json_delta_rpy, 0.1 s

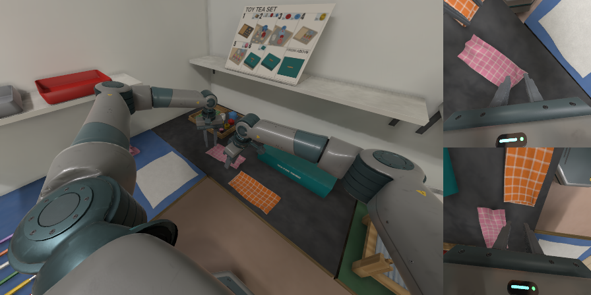R 521 316 841, 2 27 -96, -100 8 0, 34. L 580 489 833, -1 -2 -100, -74 68 0, 37. Base. Head 38 42. Camera 122 55 1378, 58 46 -67, 62 -79 0

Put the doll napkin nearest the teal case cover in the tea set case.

{"right": {"position": {"x": -0.9, "y": -4.3, "z": 2.6}}, "left": {"position": {"x": -0.5, "y": -1.5, "z": 0.9}, "rotation": {"roll": 0.0, "pitch": 0.1, "yaw": 1.0}}}
